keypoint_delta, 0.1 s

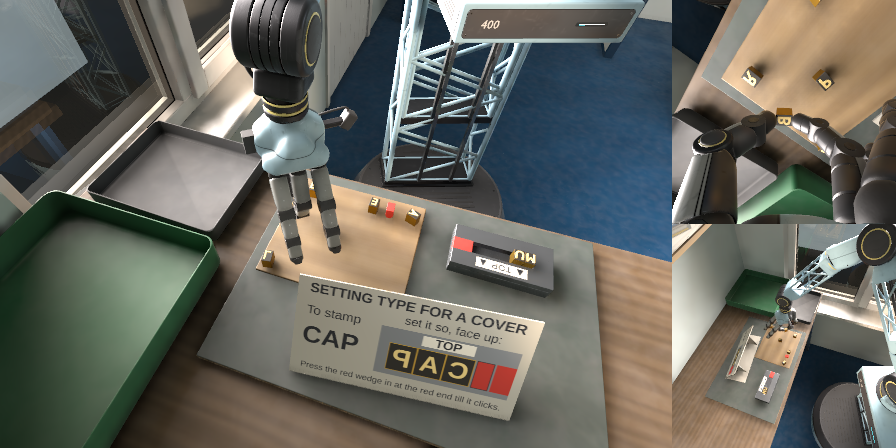R -62 492 419, 0 100 0, 32 0 -95, 17, tips 0 -21 176, 30 117 163, 0 19 178, -30 118 163. Camera 568, 1 81 59, 100 -1 0

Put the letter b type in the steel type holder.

R520470503499501475479499501t500503499i500494504m500495498r500495504
